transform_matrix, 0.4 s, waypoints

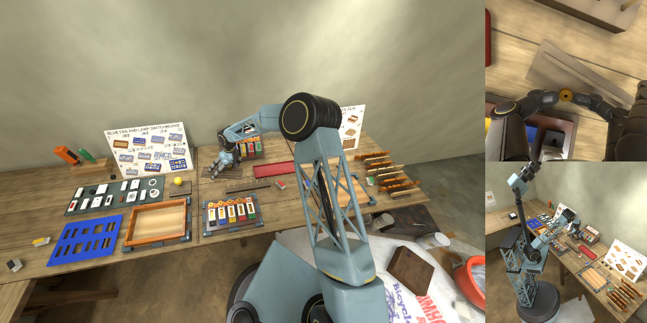R 442 657 28, -2 1 -100, -87 49 2, 22, tips 0 -24 158, 30 124 157, 0 22 160, -30 125 157. Base. Head 35 52. Camera 1 254 863, 50 35 -79, 58 -82 0
matrix: -0.487 -0.873 -0.017 0.442 -0.873 0.487 0.006 0.657 0.003 0.018 -1.000 0.028; gripper: 0.022; thumb: 0.000 -0.024 0.158; index: 0.030 0.124 0.157; middle: 0.000 0.022 0.160; ring: -0.030 0.125 0.157
base: 0.000 0.000 0.000
head: 0.616 0.909

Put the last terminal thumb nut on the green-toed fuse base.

matrix: -0.487 -0.874 -0.012 0.442 -0.874 0.487 0.000 0.657 0.006 0.011 -1.000 0.028; gripper: 0.011; thumb: 0.000 -0.018 0.158; middle: 0.000 0.017 0.160
head: 0.613 0.909
